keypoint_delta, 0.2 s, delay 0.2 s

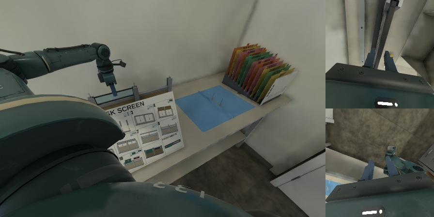R 442 279 -140, 0 100 0, -42 0 -91, 34. L -264 362 533, 0 100 1, 46 1 -89, 26. Base. Head 41 42. Camera 569, 0 67 74, 100 0 0

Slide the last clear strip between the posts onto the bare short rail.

R500500500 L478447492507500500493500502 B500500500
